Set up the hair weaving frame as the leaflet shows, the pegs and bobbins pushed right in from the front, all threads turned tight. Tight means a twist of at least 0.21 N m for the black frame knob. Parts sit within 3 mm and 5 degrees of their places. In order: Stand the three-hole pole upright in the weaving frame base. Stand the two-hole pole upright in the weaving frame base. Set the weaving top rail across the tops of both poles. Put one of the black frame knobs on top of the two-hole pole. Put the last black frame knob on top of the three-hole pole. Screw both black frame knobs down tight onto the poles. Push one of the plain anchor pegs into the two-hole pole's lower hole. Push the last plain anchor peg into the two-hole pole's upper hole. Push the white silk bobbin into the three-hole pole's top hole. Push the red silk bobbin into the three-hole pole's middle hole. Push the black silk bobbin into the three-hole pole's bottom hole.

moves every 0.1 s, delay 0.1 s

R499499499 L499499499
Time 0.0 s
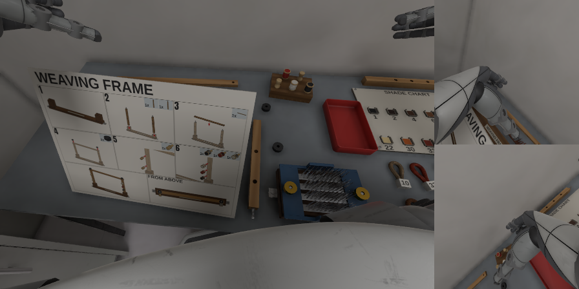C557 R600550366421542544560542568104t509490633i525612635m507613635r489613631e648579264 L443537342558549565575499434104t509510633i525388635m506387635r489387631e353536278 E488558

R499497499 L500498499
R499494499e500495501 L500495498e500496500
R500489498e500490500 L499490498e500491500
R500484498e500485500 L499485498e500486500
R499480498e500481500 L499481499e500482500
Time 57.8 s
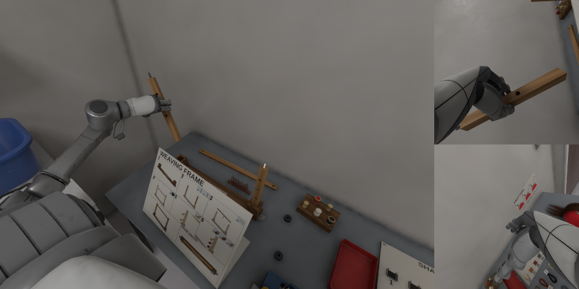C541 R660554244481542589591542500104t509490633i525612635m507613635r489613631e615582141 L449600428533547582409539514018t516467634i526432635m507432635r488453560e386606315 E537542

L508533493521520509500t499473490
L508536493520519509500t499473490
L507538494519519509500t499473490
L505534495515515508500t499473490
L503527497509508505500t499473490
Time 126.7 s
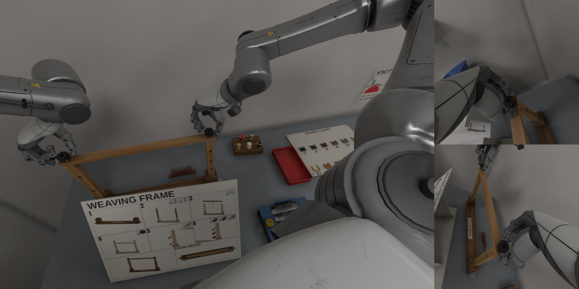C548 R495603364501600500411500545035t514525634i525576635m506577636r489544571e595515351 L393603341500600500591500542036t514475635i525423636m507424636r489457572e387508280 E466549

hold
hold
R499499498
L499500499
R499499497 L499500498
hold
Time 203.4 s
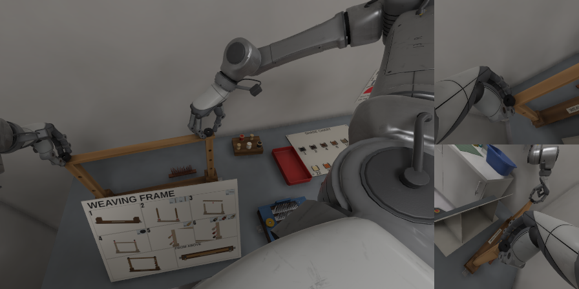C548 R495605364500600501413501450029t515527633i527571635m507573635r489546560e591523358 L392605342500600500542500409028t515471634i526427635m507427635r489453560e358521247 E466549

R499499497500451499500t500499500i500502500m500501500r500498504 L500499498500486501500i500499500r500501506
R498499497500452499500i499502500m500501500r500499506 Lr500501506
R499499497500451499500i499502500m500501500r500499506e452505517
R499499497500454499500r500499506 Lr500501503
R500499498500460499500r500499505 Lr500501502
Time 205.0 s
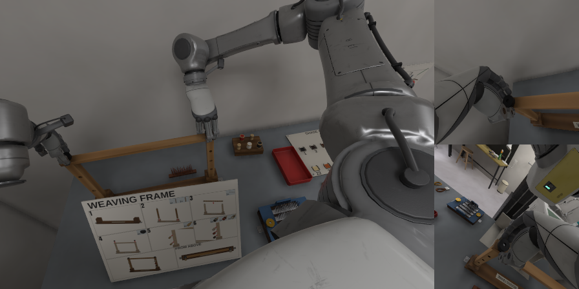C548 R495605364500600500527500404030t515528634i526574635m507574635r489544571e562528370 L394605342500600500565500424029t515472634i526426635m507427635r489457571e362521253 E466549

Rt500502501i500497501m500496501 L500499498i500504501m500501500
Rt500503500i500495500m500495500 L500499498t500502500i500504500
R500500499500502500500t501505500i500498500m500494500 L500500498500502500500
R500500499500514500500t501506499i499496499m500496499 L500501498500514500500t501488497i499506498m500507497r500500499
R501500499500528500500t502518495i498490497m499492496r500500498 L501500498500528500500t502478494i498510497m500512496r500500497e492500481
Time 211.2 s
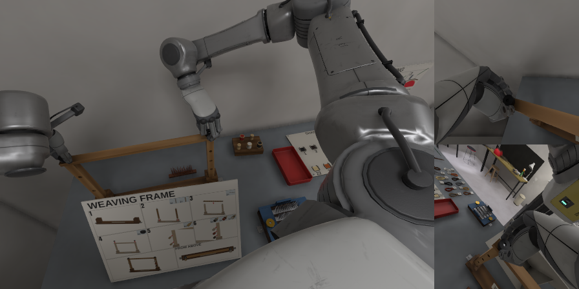C548 R495605364501600500550500414020t516533634i527570635m506568634r489543568e556528371 L394605341500600500582500443021t516468634i526431635m506431634r489456568e366520260 E466549

R502499500500530501500t503530488r500500497 L501499498501529500500t503470488r500500497
R501499500500531501500t503530488r500500497 L500499498500529500500t503471489i497517494r500500497e490500478
R500499500500531501500t503530488r500501497 L501499498500529499500t502471489r500499497
R500499500500531501500t503530488m500485494r500501497 L501499498500529499500t502471489r500499497
R499499499500529500500t503530488 L501499498500527499500t502471489r500499497
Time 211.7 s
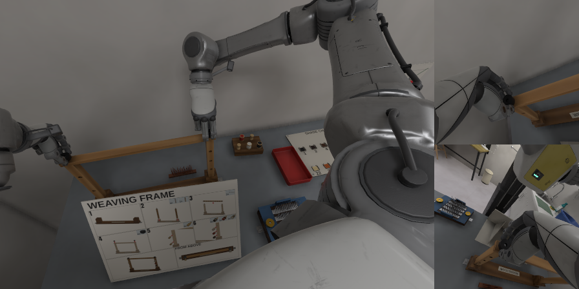C548 R495605364501600500498500400020t516533634i527569635m506570635r489544563e567528369 L393605341499600500541500409021t516468634i526431635m506431635r489456564e359521248 E466549

R499499499500519500500t503530488m500483493r500501498 L501499498501517499500t502471489i497518494r500499498
R499499500500508501500t503531488 L501499498501507499500t502471488r500499498
Rt503531488r500502499 Lt502471489r500499499
R498499499t503531488i496487496 Lt502471489r500499499
R498499499501503501500t503531488 L501500498500502500500t502471489
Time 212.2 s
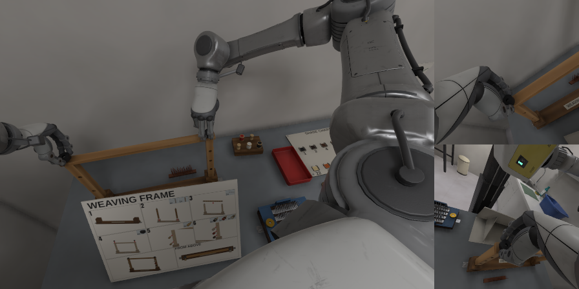C548 R496605364501600500476500403020t516533634i527568635m507571635r489546561e574528366 L393605341499600500522501402021t516467634i525430635m506431635r489454560e357521243 E466549

R498499499501511500500t503531488 L502500498500511500500t502471489e501494499
R498499499500520500500t503531488i497487495 L502499498499520499500t502471489
R499499499500524501500t503530488i497486495 L501499498499524499500t502471489
R500499499501523501500t503531488 L501500498500522499500t501471489
R500499499501515501500t503531488 L502499498500514500500t501471489
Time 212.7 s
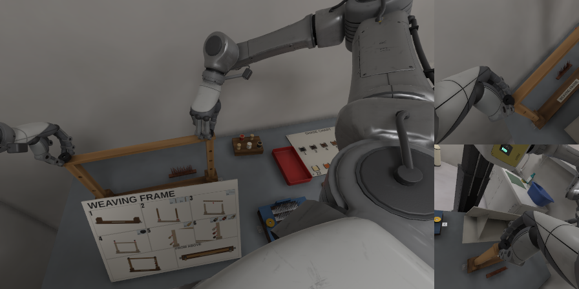C548 R496605364501600500450500414021t516532634i527568635m508570635r489546561e580528364 L393605341499600500493500400021t516467634i525430636m506431635r489454560e358518242 E466549

R499499500500507501500t503531488 L502500498500506500500t501471489
Rt503531488 Lt501471489
Rt503531488 Lt501471489
R499499499501501500500t503531488 Lt501471489
Rt503531488 Lt501471489
Rt503531488 Lt501471489
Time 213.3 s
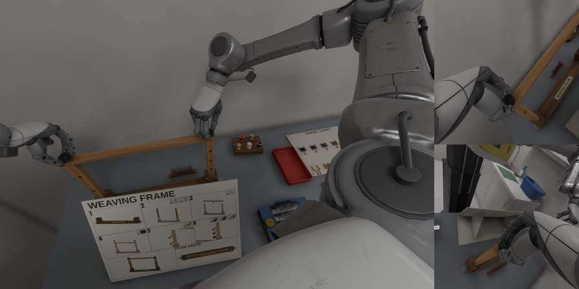C548 R496605364500600500442500418021t516532634i527568635m508570635r489546561e584527363 L393605341499600501485500401021t516468634i525430636m506432635r489454560e358516242 E466549

Rt502524492i497489497m499487495 Lt500478492i498515495m501510496
R500498499t501508498i499496499m499496499 L502499499t500492498i500505499m500504499
Rt500499500i500501500m499500500 L502498499t500501500i500499500m499500500
R500498498m500500499 Lm500499500
R500497498i500501500m500500499 L502498498
R501498499t500500499i500501500m500501500 Lt500500499i500499500m501499500
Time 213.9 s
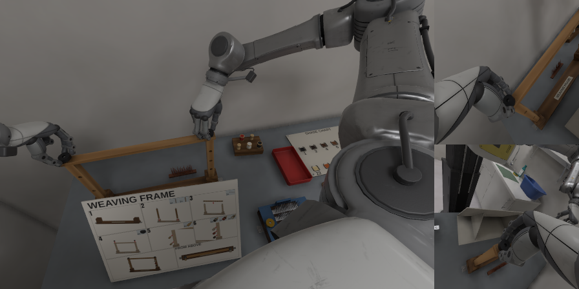C548 R496605364500600500442500419025t515530634i527570636m508572635r489546561e584527362 L393605341499600500485500401025t515470634i525428636m505430635r489454560e359515242 E466549

R501499499t500498500i500503500m500503500 L501499498500499500500t500502500i500497500m500497500
R500500498500496500500t499494500i499506500m500507500r500499503e493498503 L501500499500489500500t499506500i500494500m500493500r500501503
R500500498500492500500t499495500i498506499m500505499r500498506 L501500499500476500500i500496499m501493499r500501506
R500499499500490500500i499503500m499502500r500497507 L500500499500463500500t499503501m501496500r500501506e499515511
R500499499500490500500r500499506 L500500499500455500500t500501500m501500500r500501506
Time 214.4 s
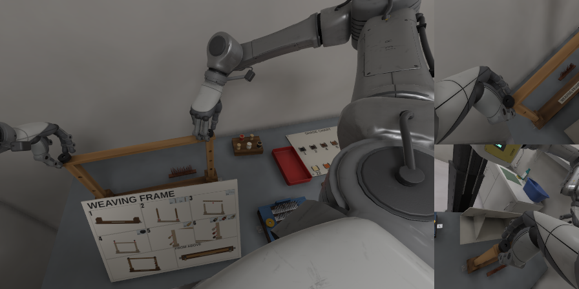C548 R496605364500600500446500416036t514525634i527576635m508578635r489545564e582526363 L393605341499600500502500400036t514475634i525423636m506423635r489455563e357519242 E466549

R500499499500493500500r500499504 L500499499500456500500i500501500r500501505e509505528
Ri499499500m500499500r500500503 L501499499500464501500r500501504
L501498499500479501500r500501502
L500499498500492501500
hold
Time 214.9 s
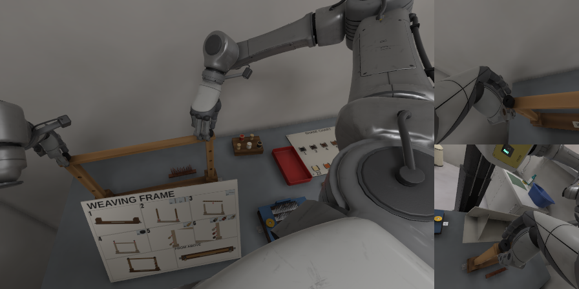C548 R495605364500600500455500411036t514524634i525576636m507577635r489543571e580527364 L393604341500600500565500424036t514476634i525424635m507423635r489456571e361521252 E466549

hold
hold
hold
Lt500498500i500502500m500503500
Lt501496500i500504500m500504500
L500499499m500504500
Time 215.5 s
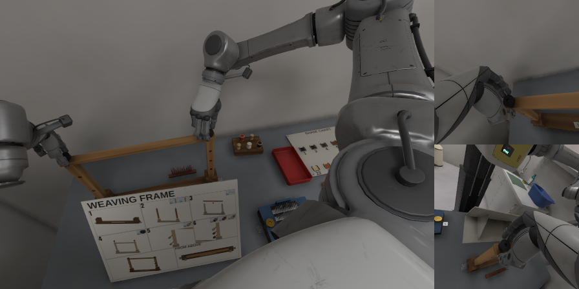C548 R495605364500600500455500411036t514524634i525576636m507577635r489544571e580527364 L393604341500600500565500424035t514475634i525424635m507424635r489456571e361521253 E466549

Lt500497500i500504500m500504500
Lt500497500i500504500m500504500
Lm500504500
Lt500497500i500501500m500501500
Lt500495499i500502499m500502499
Lt501483495i499508498m500508497r500500498
Lt503472490i498514496m499514494r500500497
Lt503471489i498515495m499515494r500500497
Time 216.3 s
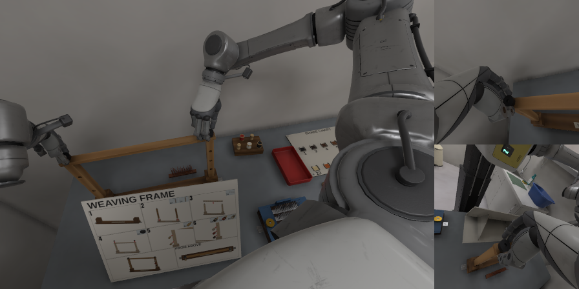C548 R496605364500600500455500411036t514524634i525576636m507577635r489543571e580527364 L393604341500600500565500424024t515470634i525430635m507430635r489457571e361521253 E466549

L500500498t503470489i498516495m499515494r500500497
Lt503471489r500500497
L500499498t503471489r500500497
Lt503470489r500499497
L500500499t503470489r500499497
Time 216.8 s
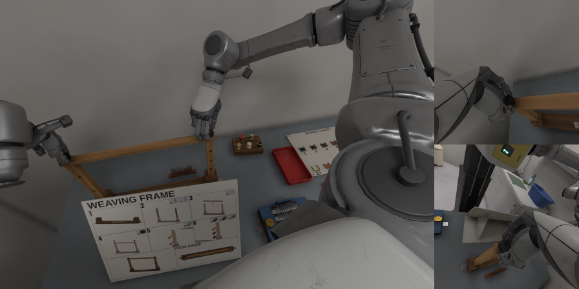C548 R495605364500600500455500411036t514524634i525576636m507577635r489544571e580527364 L393604341500600500565500424020t516468633i526431635m506432635r489456565e361521253 E466549

L500500499500508500500t502470489r500499497
L500500498500522500500t502471489e494501486
L500501497500531500500t502471489r500499498
L500501497500534499500t502471489
L500500498500528499500t502471489r500498499
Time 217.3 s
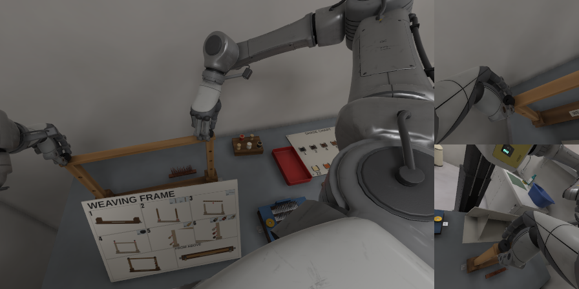C548 R495605364500600500455500411036t514524634i525576636m507577635r489543571e580527364 L393605341499600500542500409020t516468634i526431635m505432635r489455561e359521247 E466549

Lt502471489
Lt502471489i498517494m501514494
L501500499500502500500t502471489
Lt502471489
Lt501471489
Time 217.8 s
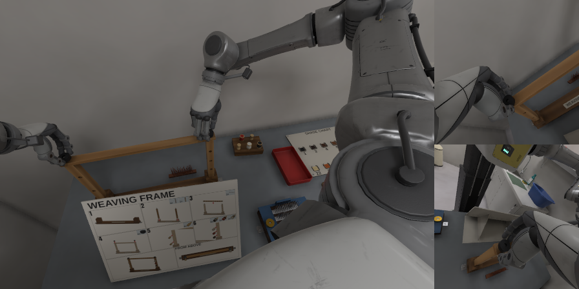C548 R495605364500600500455500411036t514524634i525576636m507577635r489543571e580527364 L393605341499600500519500402020t516468634i526431635m505432635r489453560e357521243 E466549

L501500498500507499500t501471489e501497500
L501500498500517499500t501471489
L501500499500524500500t501471489
L501501499500526500500t501471489
L503500499500520499500t501470489m501510496e507484506
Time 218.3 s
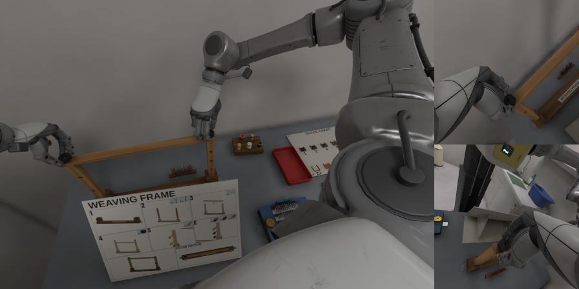C548 R496605364500600500455500411036t514524634i525576636m507577635r489544571e581527364 L393605341499600500495500400019t516468634i526430635m506435634r489453560e358519242 E466549

L504499499500511499500t501470488i497518493m501508496
L504500499500505500500t501470488i497519493
Lt501470489m500507497
Lt501470488
Lt501470488
Lt501470488
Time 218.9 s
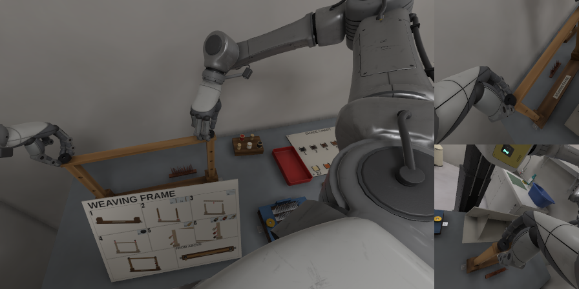C548 R496605364500600500455500411036t514524634i525576636m507577635r489543571e581527364 L392605341500600500482500402019t516468634i526430635m506436633r489453560e359514242 E466549

Rt499496500i500504500m500504500 L505500500500500500500t500484495i498510497m500504498
R501500499500501500500i500505500 L505500499500497500500t500500501i500501500m501500500
Rm500504500 L505500499500495500500t500501500i500499500m500499500
R502499499 L504500499500494500500
R502495499 L504499499500494500500t500499499i500499500m500499500
R501490499500499500500 L504499499500495500500t500500499i500498500m500498500
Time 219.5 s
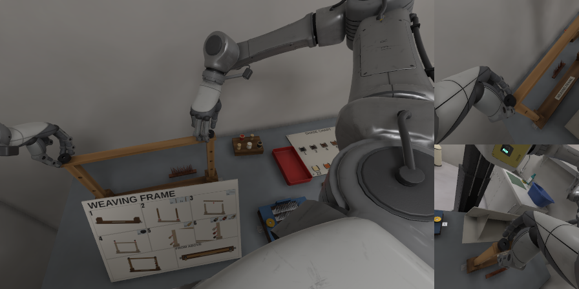C548 R496605364500600500454500411044t514521634i525581636m507581635r489544571e581527364 L393605341500600500488500401023t515471634i526428635m505435633r489453560e358516241 E466549

R501482499 L504499499500496500500t499504499i500495500m501494500
R501474499 L503499499500497500500t499508500i500492500m501486501r500502505
R496470498505500504500 L502499499500498500500t499509500i500491500m502482501
R489471497512500510500 Lt499505501i500495500m501489501r500501506
R482477496517500514500 L500496499i500499500m500497501r500501506
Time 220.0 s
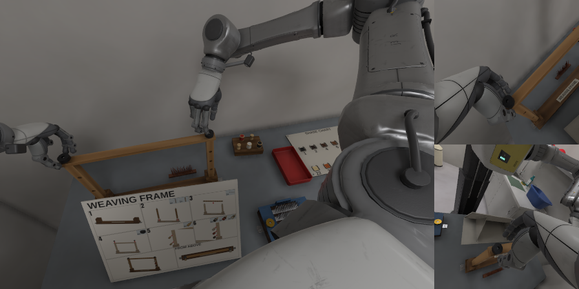C548 R495596364499600501455500411045t514520634i525581636m507581635r489544571e582523362 L393605341499600500496500400038t514477633i526421635m506424634r489454563e358518241 E466549

R478484496520500517500 L500491499m500502501r500501505
R477489496522500519500 L500485499r500501504
R477491497523500520500 L500479498
R477491497522500520500 L506473501503499501500
R477492497522500520500e503495497 L517471504508500503500e501496498
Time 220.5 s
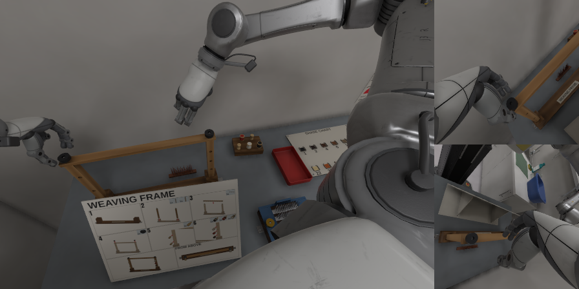C548 R482586365469586539451521415045t514520634i525581636m507582635r489544571e590519357 L393599341500600500497500400045t514480634i526419635m507419635r489456571e359514240 E466549

R479493497520499518500 L529476508514500505500e497511503
R484494497515499514500 L538485511519500507500
R489497498509500508500 L541492513523501507500
R495499499504500504500 L539493512525500507500
L531493508527500506500e498550517
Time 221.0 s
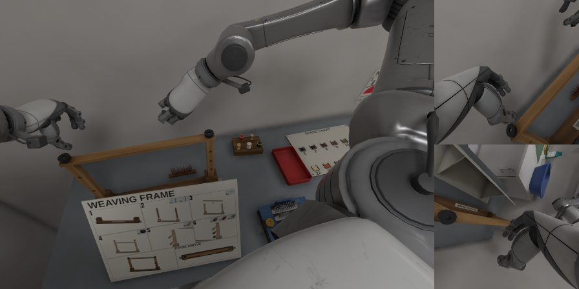C548 R471582366448559563444532424045t514520634i525581636m507582635r489543571e590516356 L408588348490596527495527404045t514480634i526419635m507419635r489456571e357523243 E466549

R501499498 L522493504528501505500
L506493500527502504500
L488493498525501504500
L480495497521501505500e494533479
L483497498517500505500e496524484
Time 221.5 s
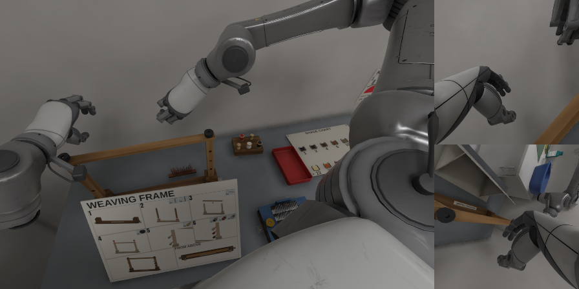C548 R471581365448558563444532424045t514520634i525581636m507582635r489544571e590516356 L415582351482571568491568427045t514480634i526419635m507419635r489456571e354547243 E466549

L489499499511500503500e498516490
R501500499 L496500499
R501499499501500500500
hold
hold
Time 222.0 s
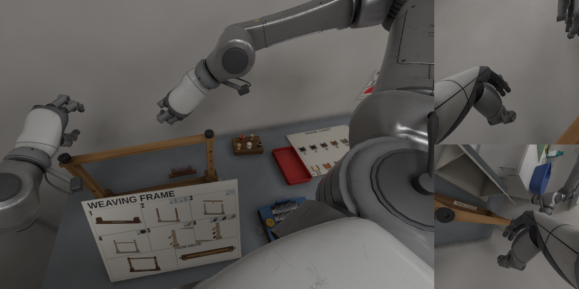C548 R471582365448557563444532424045t514520634i525581636m507582635r489543571e590516356 L410581352480558579487579439045t514480634i526419635m507419635r489456571e353554239 E466549

B499497498
B498489491
B496477481
L505499501500500501500 B493465471
B490454463
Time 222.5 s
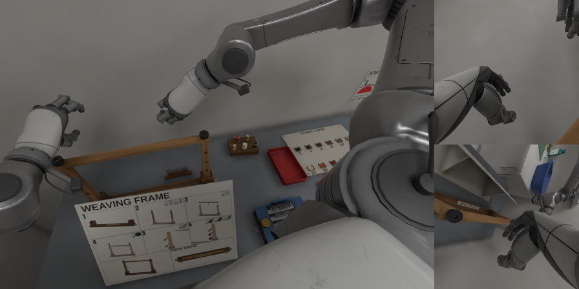C548 R472581366448557563444533424045t514520634i525581636m507582635r489544571e593516357 L411582352480558579488579440045t514480634i526419635m507419635r489456571e355554240 E466549

B488446456
B487442452
B486440450
B486440450
B487442453
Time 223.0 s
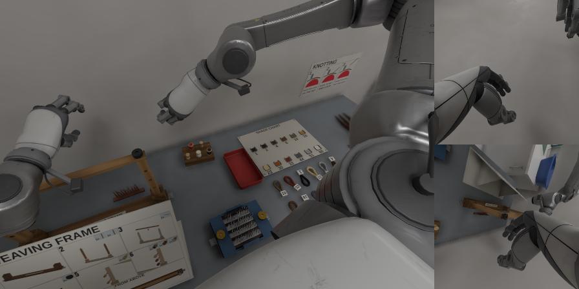C548 R471582365448557563444533424045t514520634i525581636m507582635r489544571e590516355 L410582351480558579487578439045t514480634i526419635m507419635r489456571e353554238 E466549

B489448457
B491456463
B493466471
B495477481
B498489491
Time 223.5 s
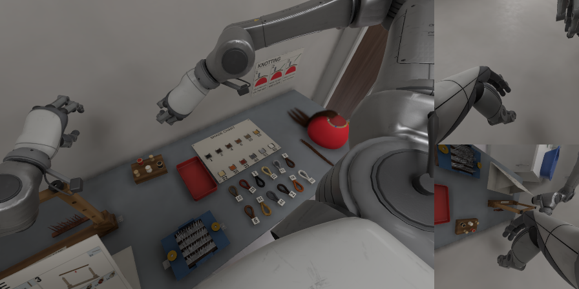C548 R470582365447557563444532424045t514520634i525581636m507582635r489544571e588516355 L409582351479558579487578439045t514480634i526419635m507419635r489456571e351554237 E466549

hold
hold
hold
hold
hold
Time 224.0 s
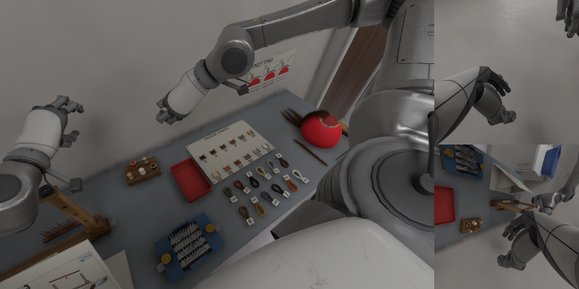C548 R471582365448557563444533424045t514520634i525581636m507582635r489544571e591516356 L410582352480558579487579440045t514480634i526419635m507419635r489456571e354554239 E466549

hold
hold
hold
hold
hold
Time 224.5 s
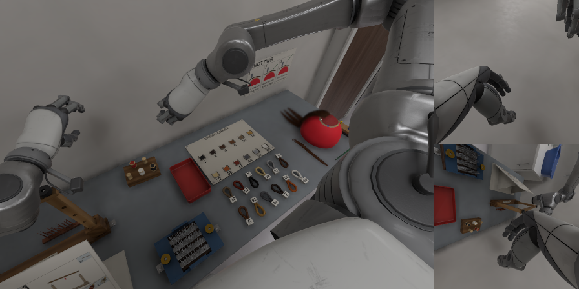C548 R471582365448557563444533424045t514520634i525581636m507582635r489544571e590516356 L410582352480558579487579439045t514480634i526419635m507419635r489456571e353554239 E466549

E512500
E537500
E570499
E602499
E626498
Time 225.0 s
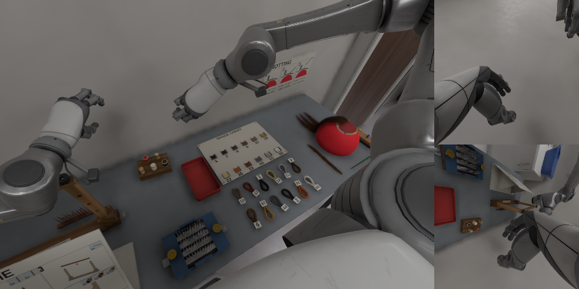C548 R487582368456557569435533432045t514520634i525581636m507582635r489544571e604516343 L425582362490558581479579442045t514480634i526419635m507419635r489456571e354554257 E473549

E639498
E640498
E627499
E602499
E568499
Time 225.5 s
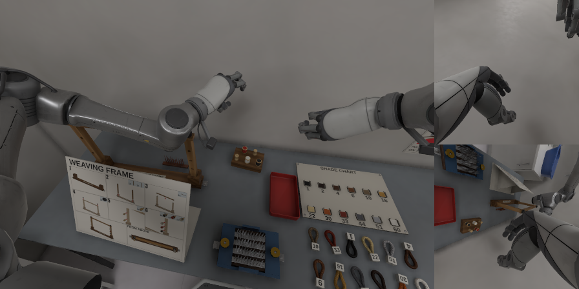C547 R575582344512557581406533491045t514520634i525581636m507582635r489544571e648516249 L524582380545558568446579469045t514480634i526419635m507419635r489456571e402554347 E514548

hold
hold
hold
hold
hold
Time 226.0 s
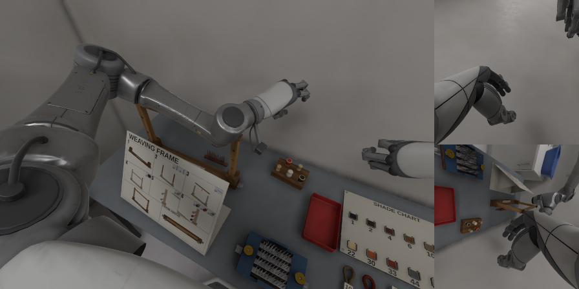C547 R598582323531557576406533513045t514520634i525581636m507582635r489544571e646516214 L557582371560558556441579483045t514480634i526419635m507419635r489456571e430554367 E527548

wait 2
Lt500501500i500498501m500501499
Lt499508501i498490502m499514492
Lt497519501i495479501m498527475
Lt496525499i493476499m500530456
Lt497521498i494481497m502518460
Li495491498m501506478
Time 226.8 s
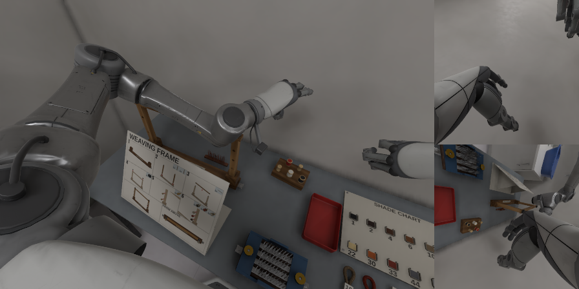C547 R598582323531557576406533513045t514520634i525581636m507582635r489544571e646516214 L557582371560558556441579483060t510498635i521397637m505448607r489456571e430554367 E527548

Lm500502492
Lm500500494
Li500499500
hold
hold
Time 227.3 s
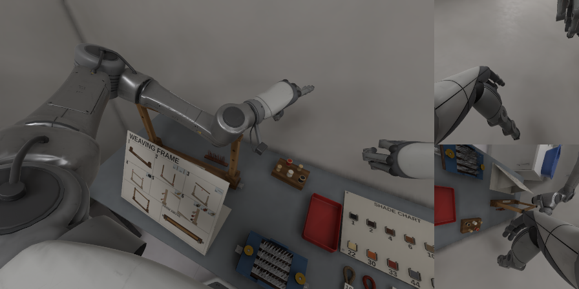C547 R598582323531557576406533513045t514520634i525581636m507582635r489544571e646516214 L557582371560558556441579483073t509510633i516388634m507453580r489456571e430554367 E527548

L500500499500499500500t500498500
L503508499498496502500t501494501i500503501
L506518500496493505500t501492500i500507501
L511533500494488508500t502490500i500510501e535513505
L515547499493484512500t502490500i500510500e549520504
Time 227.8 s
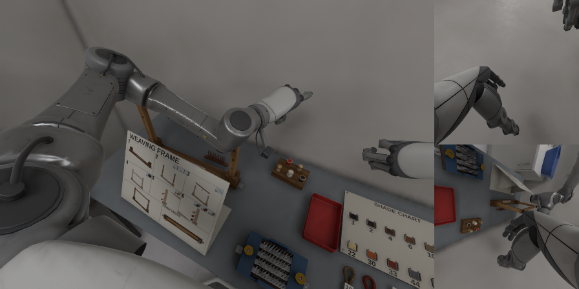C547 R598582323531557576406533513045t514520634i525581636m507582635r489544571e646516214 L558586371555561557439576477065t510504634i516392635m507453580r489456571e435556368 E527548

L518553499492482515500t502490500i500509499e555524501
L518554500491482516500t502490501i500510500e556524497
L518553500491483517500t502489500i500510500e556523493
L518552500491483518500t502489500i500510500e555522489
L518552501490484519500t502491500i500510500e553519486
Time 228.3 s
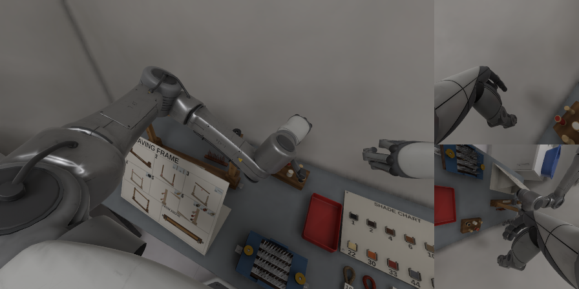C547 R598582323531557576406533513045t514520634i525581636m507582635r489544571e646516214 L567618371513581556433550444038t513486634i516411635m507453580r489456571e462568367 E527548

L517553501489486520500t502492500i500510500e551520482
L517552502488488520500t501493500i500510500e548518480
L515549502488489518500t501495500i500505500e545516478
L511545503490491515500t500499500i500504500e537515478
L505541504491493513500t500502500i500501500
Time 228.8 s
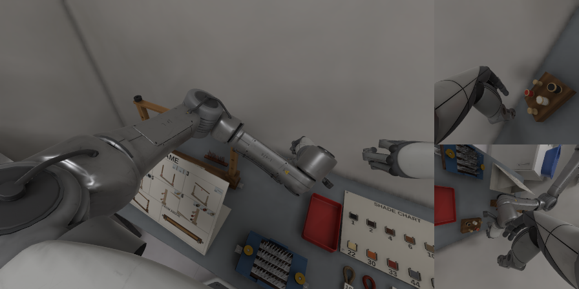C547 R597582323531557576406533513045t514520634i525581636m507582635r489544571e646516214 L574647372470588537438512422020t514475634i517424635m507453580r489456571e488578357 E527548

L499532505494496508500t500493498i500509498m500500499r500500499
L494522505t500499500i499501500m500500501r500501500
L494512504500500500500t500497500i500503500m500499500
L496505502t501489498i502511498m500500498r500500498
L498501501t500501500i500498500m500500501r500499500
